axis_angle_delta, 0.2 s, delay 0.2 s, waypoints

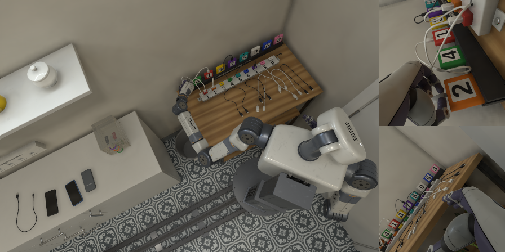R 346 -31 841, -3 100 2, 100 3 1, 96, tips 15 -12 123, 21 106 124, 4 106 125, -13 107 122, -28 104 102. L 303 719 927, 54 73 -42, -83 54 -12, 2, tips 16 -34 107, 18 -57 109, 7 -45 62, -11 -43 56, -22 -42 51. Base. Camera -270 211 2256, 23 25 -94, 42 -90 -13

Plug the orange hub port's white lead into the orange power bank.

right position: 0.0 0.1 0.1; rotation: -0.42 -0.73 0.54 0.7; ring: 0.0 0.0 0.0
left position: -0.1 0.1 -0.7; rotation: 0.07 0.99 0.10 0.1; gripper: 0.1; thumb: 0.4 -1.8 -1.1; index: 0.4 1.7 -1.1; middle: 0.0 0.0 0.1; ring: 0.1 0.1 0.0; little: 0.0 0.0 0.0
base: 0.0 0.0 0.0
